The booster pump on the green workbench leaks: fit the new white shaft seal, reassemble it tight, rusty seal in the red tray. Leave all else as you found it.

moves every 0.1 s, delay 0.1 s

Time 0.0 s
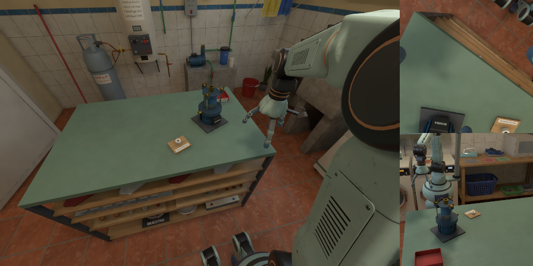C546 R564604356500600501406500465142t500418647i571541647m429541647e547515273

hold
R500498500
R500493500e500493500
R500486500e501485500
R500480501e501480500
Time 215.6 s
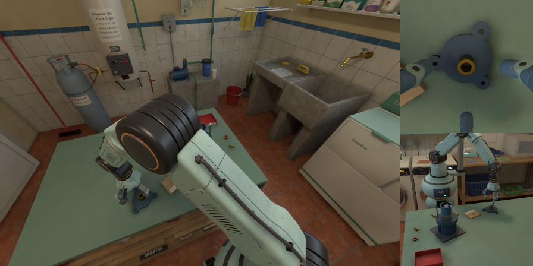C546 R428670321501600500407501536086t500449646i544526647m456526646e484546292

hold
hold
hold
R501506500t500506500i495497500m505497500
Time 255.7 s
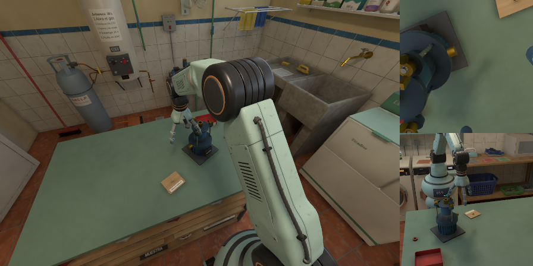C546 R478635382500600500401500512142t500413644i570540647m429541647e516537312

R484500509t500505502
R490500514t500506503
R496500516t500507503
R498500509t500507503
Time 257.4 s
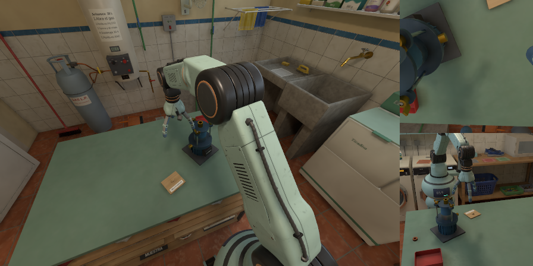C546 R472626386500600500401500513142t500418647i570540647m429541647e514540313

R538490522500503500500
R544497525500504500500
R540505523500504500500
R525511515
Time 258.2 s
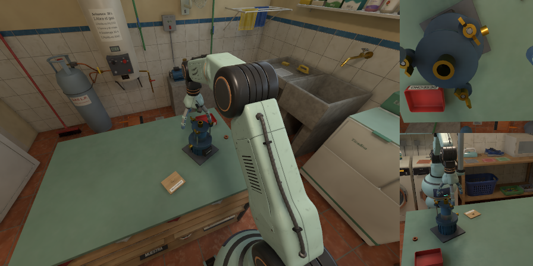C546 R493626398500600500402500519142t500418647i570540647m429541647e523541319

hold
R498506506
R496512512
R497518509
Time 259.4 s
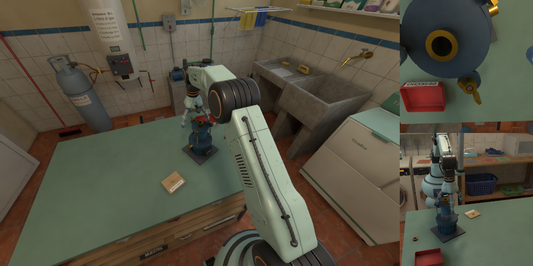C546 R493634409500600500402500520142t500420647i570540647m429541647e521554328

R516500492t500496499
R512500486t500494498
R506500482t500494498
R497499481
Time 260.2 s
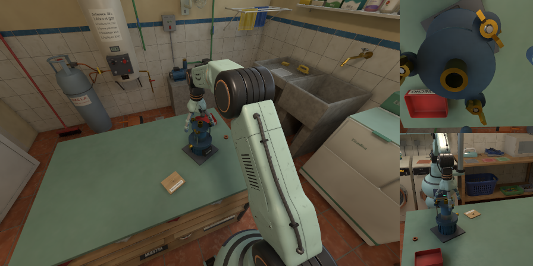C546 R496634401500600500402500519142t500413645i570540647m429541647e523545322

R487500513t500505502
R494501517t500506502
R502501519t500506502
R510501516t500505502
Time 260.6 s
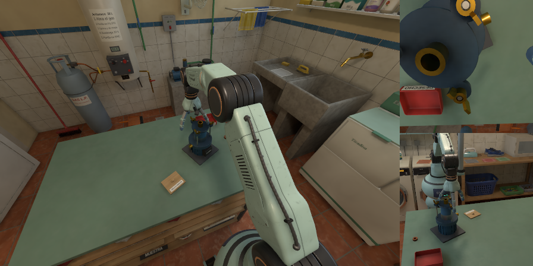C546 R491634405500600500402500521142t500416646i570540647m429541647e520551326

R516500511
R518500502
R518500494t500497499
R514500487t500495498
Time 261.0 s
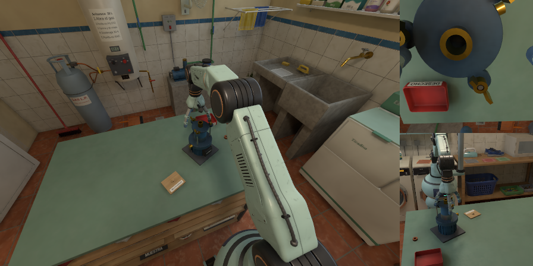C546 R496634409500600500402500520142t500424649i570540647m429541647e522553328

R508500483t500493497
R500500481t500493497
R492500482t500495498
R485500488t500497499
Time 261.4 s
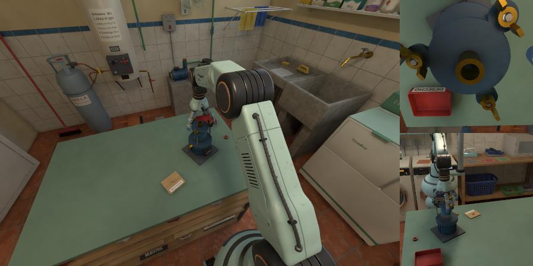C546 R499635403499600500402499519142t500418646i570540647m429541647e524546323

R481500495
R482500504t500502501
R486500511t500504502
R492500516t500506503
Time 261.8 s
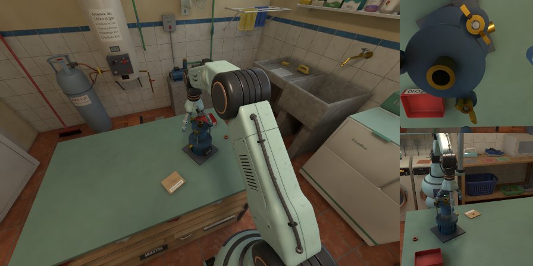C546 R493635401500600500402500520142t500412644i571540647m429541647e521547323

R499500519t500507503
R508501519501499500500
R514502515
R518500506
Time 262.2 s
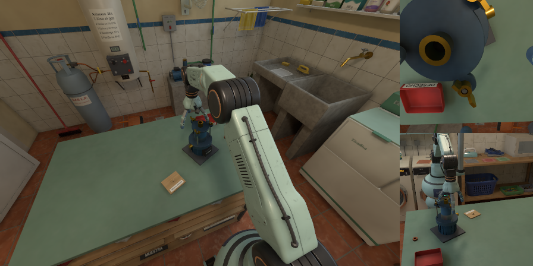C546 R492635408500600500402500521142t500420647i571540647m429541647e520553327

R519500497t500497499
R515500489
R510500485t500493498
R502500482t500493498
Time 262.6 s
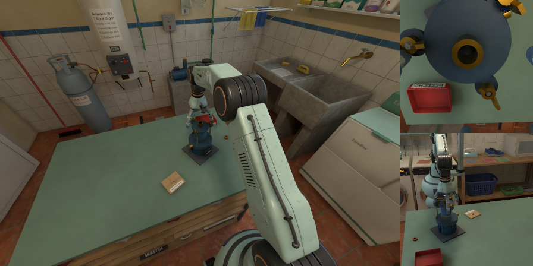C546 R499635408500600500402500520142t500423648i571540647m429541647e524550326

R495500481t500495498
R488500485
R483500492
R482500502t500502501
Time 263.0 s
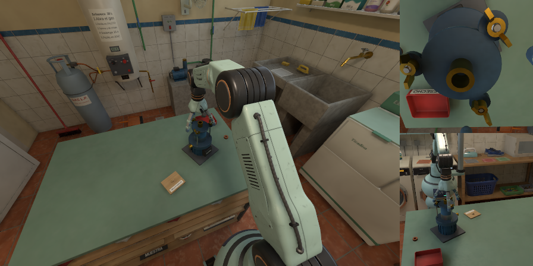C546 R497635401500600500402500519142t500414645i571540647m429541647e523545322

R484500509t500504501
R489500514t500505502
R495500516t500507502
R498500509t500506502
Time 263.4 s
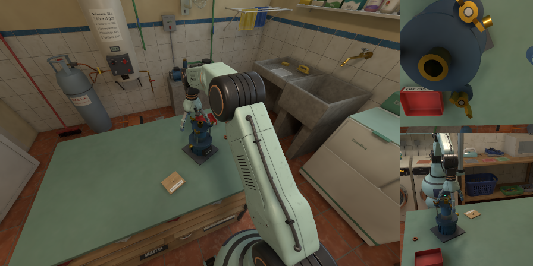C546 R491635404500600500402500521142t500414645i571540647m429541647e520549325

R499499499
R499493496
R499487498t500499500
R500483500
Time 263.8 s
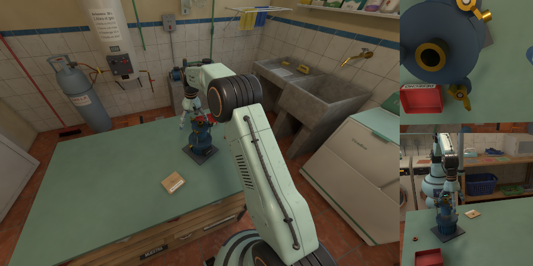C546 R490633405500600500402500520142t500420647i571540647m429541647e520550325

R500483501
R500490500t500499500
hold
hold
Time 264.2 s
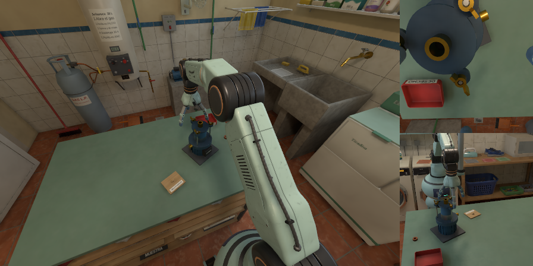C546 R490627405500600500402500520142t500418647i571540647m429541647e520549324

hold
R502493499500494500500
R503486497500486500500
R505486494500473500500
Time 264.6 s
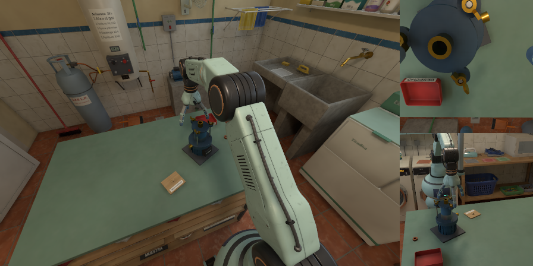C546 R491625404500600500401500514142t500418647i571540647m429541647e520548324

R506491492500462500500
R507495491500456500500
R507497491500453500500
R508498491500452500500
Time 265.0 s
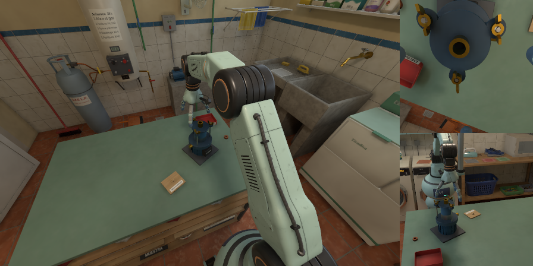C546 R493621401500600500410500457142t500418647i571540647m429541647e522543320

R508499491500452500500
R508500490500453499500
R508502490500453499500
R507503491499455500500
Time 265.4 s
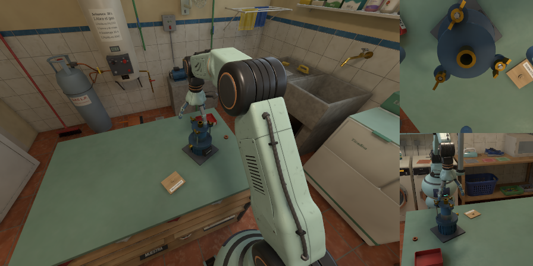C546 R497621397500600501461501408142t500418647i571540647m429541647e524539317

R506506492499461500500
R504510495500474500500
R502512498500487500500
R501509500500495500500
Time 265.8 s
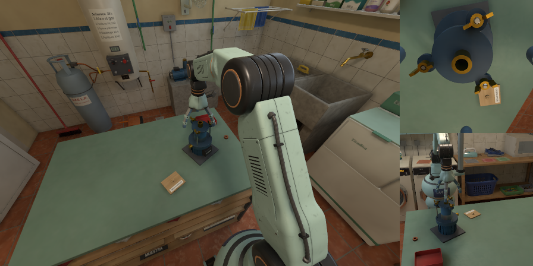C546 R499625394500600500509500400142t500418647i571540647m429541647e526536315

hold
hold
hold
R495505495
R490512492
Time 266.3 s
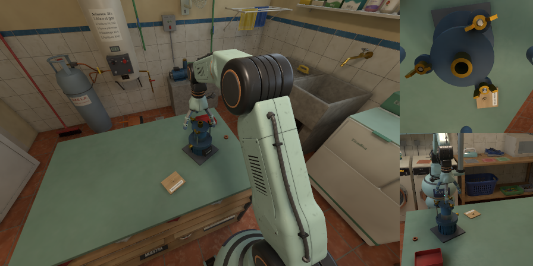C546 R499626394500600500511500401142t500418647i571540647m429541647e526537315

R492518494
R498520497
R504513493
R507506487
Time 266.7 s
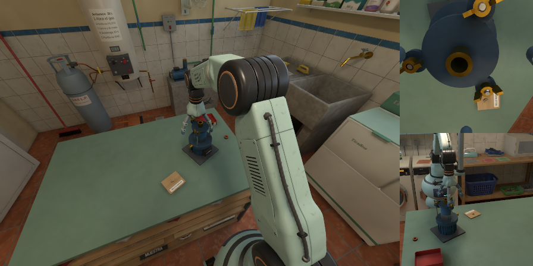C546 R496633392500600500511500401142t500418647i571540647m429541647e524538315

R503500483
R497499483
R489500486
R485501492t500502501
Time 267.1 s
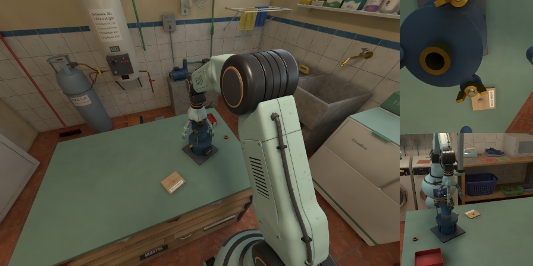C546 R497634385500600500511500401142t500416646i571540647m429541647e525534311

R483500499t500503501
R483500506
R487501513
R493500517
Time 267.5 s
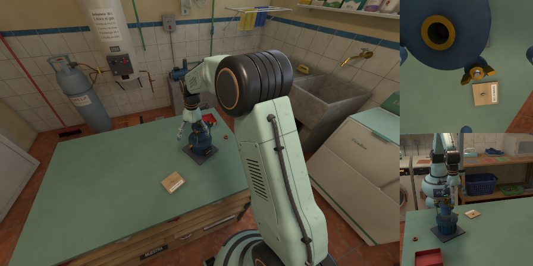C546 R491634384500600500510500401142t500420647i571540647m429541647e522535311

R502500518t500497499
R509500516t500495498
R515501511t500493498
R519500504t500494498
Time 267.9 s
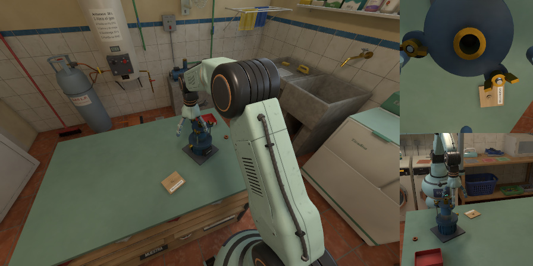C546 R491634391500600500512500401142t500422648i571540647m429541647e521539316

R519500495
R515500488
R509500483
R501500481t500504501
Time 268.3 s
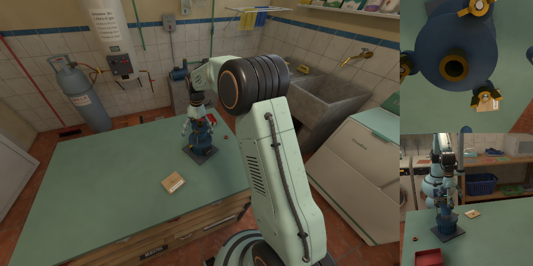C546 R497635390500600500512500401142t500413645i571540647m429541647e525536314

R492500483t500505502
R486500489t500506502
R482500496t500505502
R481500503t500506502
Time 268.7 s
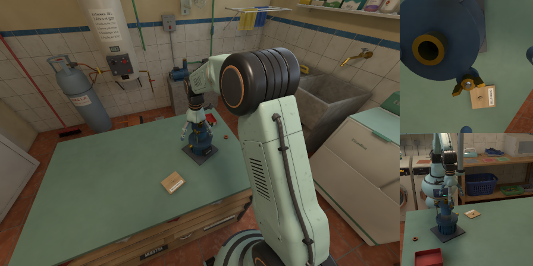C546 R495634383500600501510501401142t500415645i571540647m429541647e524533310

R486500511t500501501
R492500517
R499501518t500496499
R506501518t500494498
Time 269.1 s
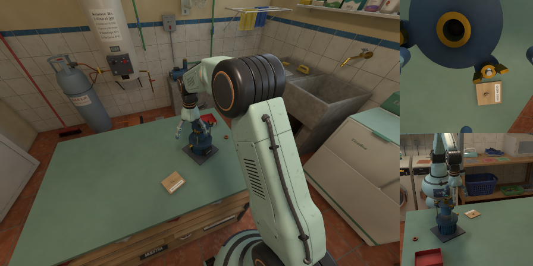C546 R489634387500600500511500401142t500423648i571540647m429541647e521537313

R513500513t500493497
R519500507t500493497
R520500497
R517500490
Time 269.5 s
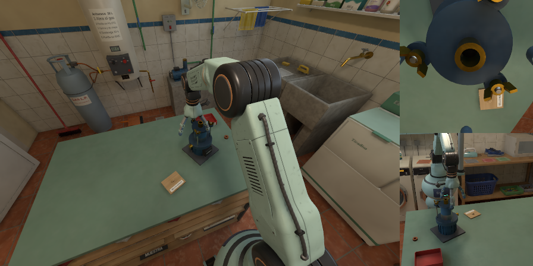C546 R494635392500600500512500401142t500417646i571540647m429541647e523539316

R510500484
R503500482t500503501
R495500483t500505502
R488500487t500506503
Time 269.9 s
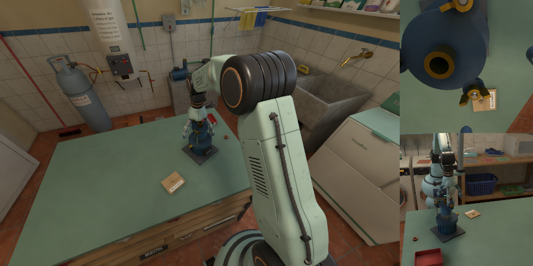C546 R498635386500600500511500401142t500412644i571540647m429541647e525534312

R483500493t500506503
R480500500t500506503
R484501509
R488501515
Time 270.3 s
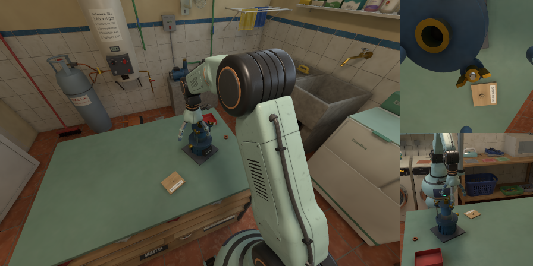C546 R492635383500600500510500401142t500419647i571540647m429541647e523534311

R497500518t500497499
R504500518t500495498
R511500515t500493497
R517500510t500492497
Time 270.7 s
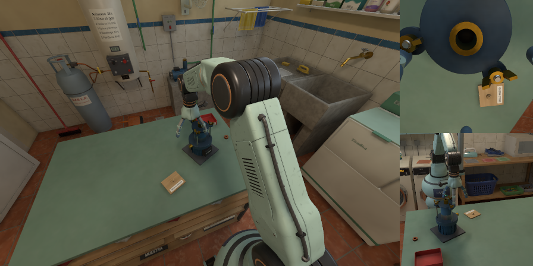C546 R490635390500600500511500401142t500423649i571540647m429541647e521539315

R520500501t500494497
R519500493
R513500486
R505500482t500503501
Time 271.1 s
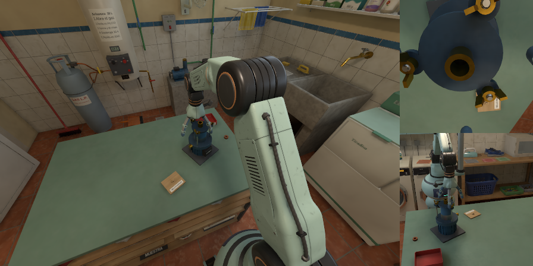C546 R497635391500600500512500401142t500413644i571540647m429541647e524537315

R496500483
R491500486t500506503
R492500491t500508504
Rt500509504
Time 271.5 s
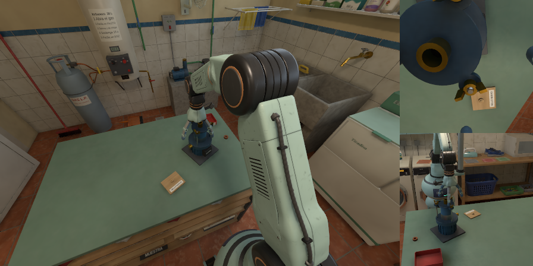C546 R496635385500600501510501401142t500411643i571540647m429541647e524534311

Rt500511505
Rt500512505
Rt500513505
R494501497t500512504
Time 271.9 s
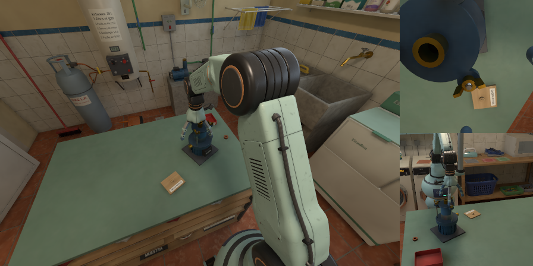C546 R496635384500600501509501400142t500414645i571540647m429541647e524533310

R492501497
hold
Rt500502501
Rt500501500
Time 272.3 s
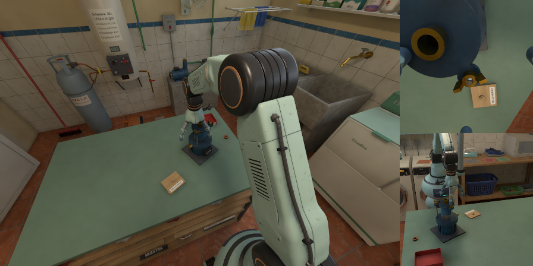C546 R494635383500600500509500400142t500423648i571540647m429541647e524533310

Rt500499500
R496500500t500498499
R494500500t500497499
R493500500t500497499
R491500501t500496499
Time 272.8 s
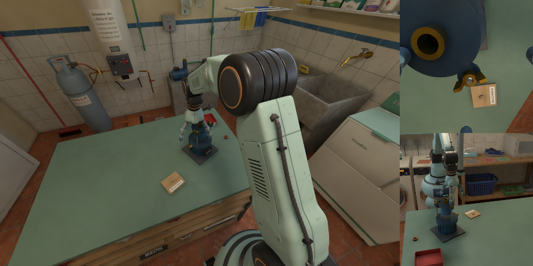C546 R494635383500600500509500400142t500423648i571540647m429541647e523534310

R491500502t500495498
Rt500494498
Rt500493497
Rt500492497
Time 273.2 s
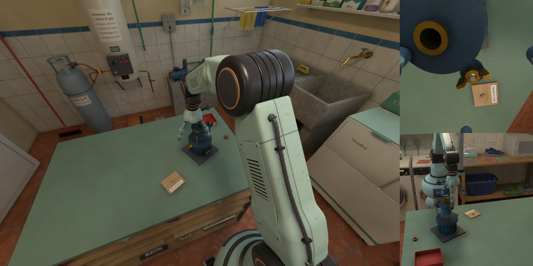C546 R493635383500600500508500400142t500423648i571540647m429541647e522534311

Rt500491497
R495500502t500491496
Rt500490496
hold
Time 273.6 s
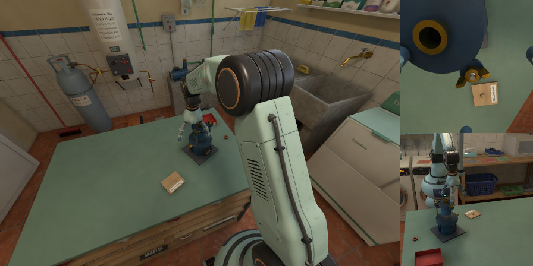C546 R492635383500600500508500400142t500422648i571540647m429541647e522534311

R497500502t500489496
R506499502t500489495
R513495502t500489495
R511484501
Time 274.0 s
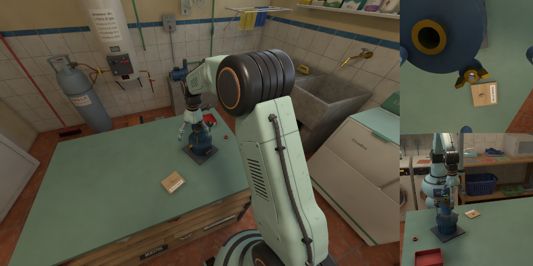C546 R494635383500600500509500400142t500417646i571540647m429541647e523534311

R505473501500500500500t500498500
R504471502500506500500t500505503
R507477503500515500500t500507503
R514485507500530500500
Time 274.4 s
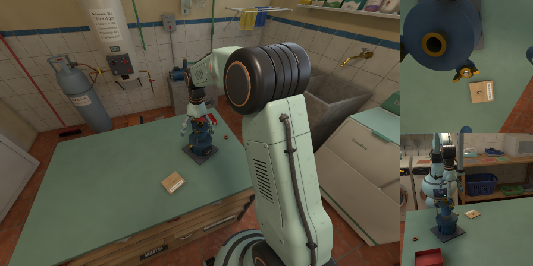C546 R497625384500600500507500400142t500412644i571540647m429541647e526530308

R520494509500541500500t500503501
R521500510500544500500
R518505508500538499500
R512511505500525499500
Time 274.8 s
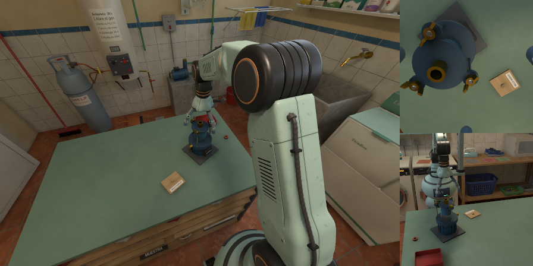C546 R505621387499600500454500411142t500418646i571540647m429541647e529530308

R506514503500512500500
R501509501500504500500
hold
hold
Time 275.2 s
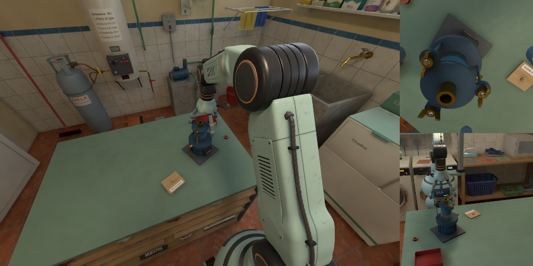C546 R508626388500600500434500425142t500418647i571540647m429541647e530531310

R499501500
R494503503
R489507505
R490511504
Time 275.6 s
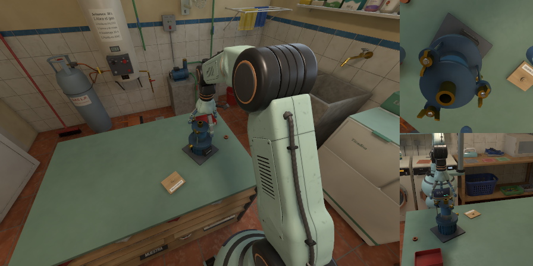C546 R507626389500600500434500425142t500418647i571540647m429541647e530532311

R494514502
R498516501
R500517499
R504511494
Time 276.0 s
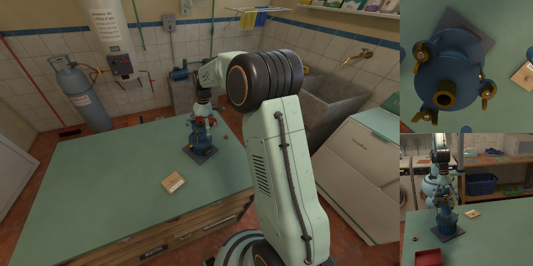C546 R504632390500600500434500425142t500418647i571540647m429541647e528535313

R506504489
R504500485
R500500484
R494500487
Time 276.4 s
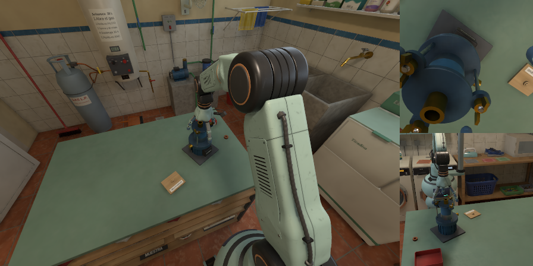C546 R506635386500600500434500425142t500417646i571540647m429541647e528533311

R489500489t500506502
R491500492t500509504
R494499495t500512505
Rt500515507
